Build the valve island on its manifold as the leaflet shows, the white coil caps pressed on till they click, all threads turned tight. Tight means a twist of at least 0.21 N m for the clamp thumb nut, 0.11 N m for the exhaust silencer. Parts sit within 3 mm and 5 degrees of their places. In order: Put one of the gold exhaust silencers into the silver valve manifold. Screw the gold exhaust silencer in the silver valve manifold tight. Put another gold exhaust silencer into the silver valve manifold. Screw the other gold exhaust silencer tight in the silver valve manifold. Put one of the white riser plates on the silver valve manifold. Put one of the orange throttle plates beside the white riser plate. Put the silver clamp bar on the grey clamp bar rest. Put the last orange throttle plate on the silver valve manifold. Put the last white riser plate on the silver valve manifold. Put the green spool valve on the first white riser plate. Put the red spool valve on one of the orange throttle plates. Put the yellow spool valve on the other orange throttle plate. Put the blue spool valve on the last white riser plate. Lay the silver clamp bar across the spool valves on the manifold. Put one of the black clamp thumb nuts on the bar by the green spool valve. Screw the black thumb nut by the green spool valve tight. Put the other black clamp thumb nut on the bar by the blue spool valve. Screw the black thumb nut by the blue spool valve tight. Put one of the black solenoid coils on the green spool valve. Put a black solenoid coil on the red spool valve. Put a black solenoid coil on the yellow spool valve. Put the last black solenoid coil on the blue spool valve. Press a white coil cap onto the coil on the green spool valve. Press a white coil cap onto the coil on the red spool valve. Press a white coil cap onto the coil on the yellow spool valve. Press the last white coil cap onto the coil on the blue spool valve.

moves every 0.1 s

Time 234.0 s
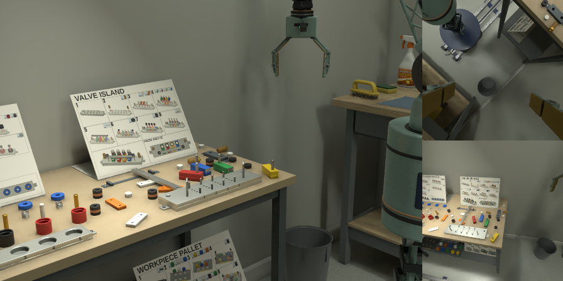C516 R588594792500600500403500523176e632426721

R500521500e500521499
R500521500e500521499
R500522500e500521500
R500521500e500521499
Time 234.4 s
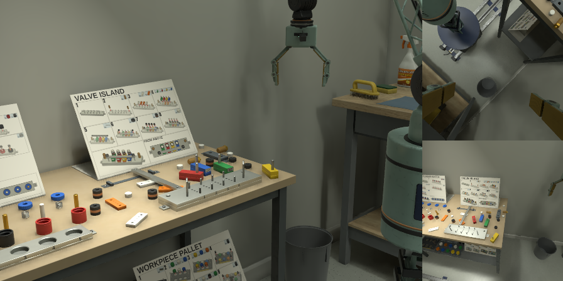C516 R588603792500600500403500523176e632435721

R500520500e500521499
R500520499e500521499
R500521500e500521500
R500522500e500521500
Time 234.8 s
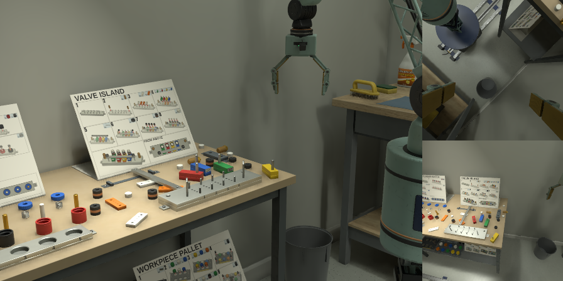C516 R588613792500600500403500523176e632444721

R500522500e500521500
R500521500e500521499
R500521500e500521500
R500521500e500521500
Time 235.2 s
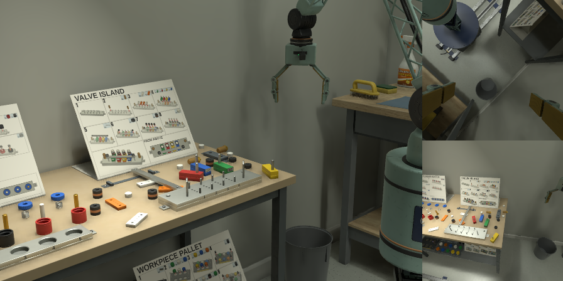C516 R588622792500600500403500523176e632453721

R500518500e501520498
R500513500e502518496
R500507500e502511497
hold
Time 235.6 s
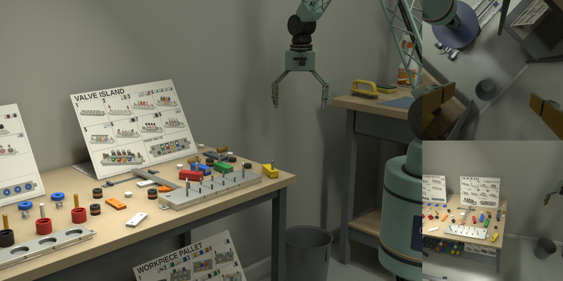C516 R588627792500600500403500523176e632460720

hold
hold
hold
hold
R497496498500500499460
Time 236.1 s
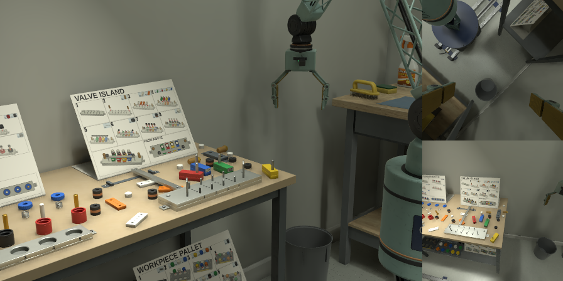C516 R588627792500600500403500523176e632460720

R492493494500501498460
R478496484498503494460
R466504475497505489460
R457509469498505486460
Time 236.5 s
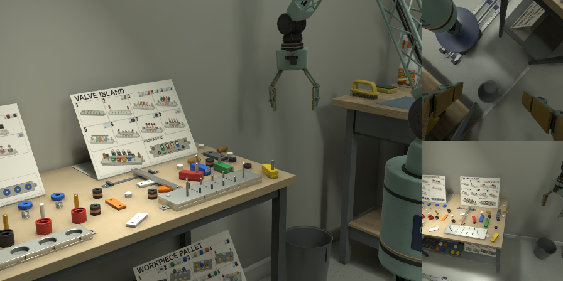C516 R580626786508600498404508527140e625461718

R456508467500505485460
R456508468503506486460
R456509468505506486460
R457508468507506486460
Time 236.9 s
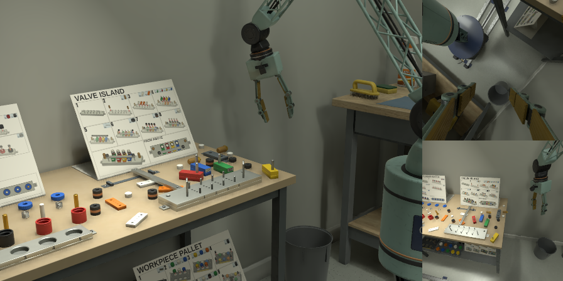C516 R561629772529596500411527536082e603469714

R456508468509506487460
R456509468512505488465
R456509467515505489500
R454509467517505490500
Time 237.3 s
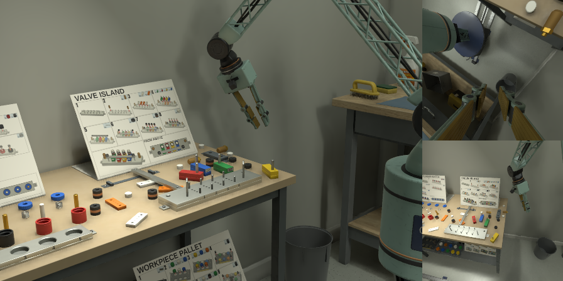C516 R543632759547587513420535549033e580479704

R453508466520504491500
R452509465522504492500
R452509465525503495500
R453510467526502498500
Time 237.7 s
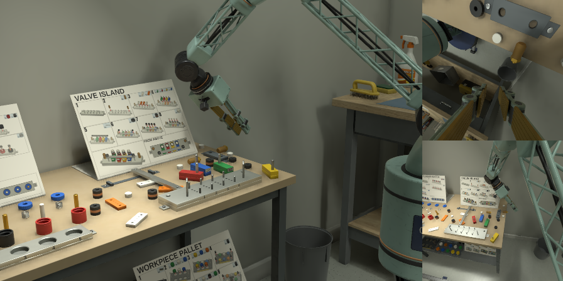C516 R525634746557576532427529562033e558493688

R455509467526500500500
R461508472523499501500
R472505480517499502500
R484503490511499502500
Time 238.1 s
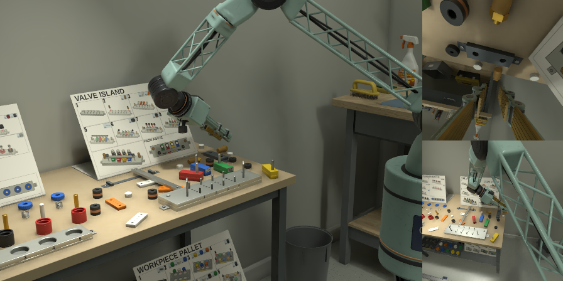C516 R506637732557559557428503569033e543507672

R495502497
hold
hold
hold
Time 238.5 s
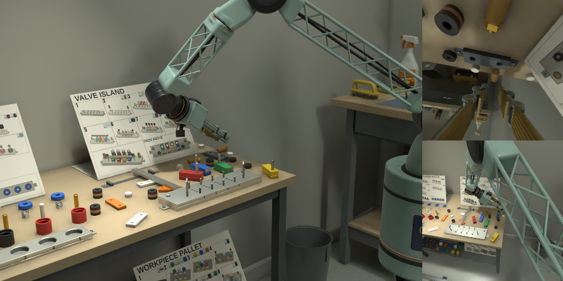C516 R505638731557557560428500569033e542508670

R500504500
R499509500
R499517500
R500522500
